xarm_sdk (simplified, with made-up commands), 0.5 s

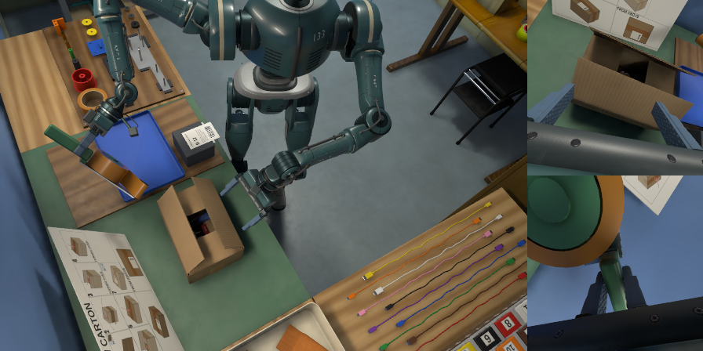R 344 -624 277, 66 -65 -39, 66 24 71, 22. L 525 -194 218, 24 -62 -75, -88 -47 10, 110. Base. Camera 990 -277 1268, -47 14 -87, 11 99 11
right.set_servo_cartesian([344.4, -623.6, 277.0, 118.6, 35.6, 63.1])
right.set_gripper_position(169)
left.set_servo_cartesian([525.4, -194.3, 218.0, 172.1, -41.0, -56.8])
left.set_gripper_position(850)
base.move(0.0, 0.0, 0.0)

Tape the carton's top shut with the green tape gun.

right.set_servo_cartesian([383.2, -573.6, 352.6, 93.5, 54.0, 64.0])
right.set_gripper_position(0)
left.set_servo_cartesian([542.7, -229.1, 221.4, 179.7, -52.2, -76.2])
base.move(0.0, -0.1, 0.0)
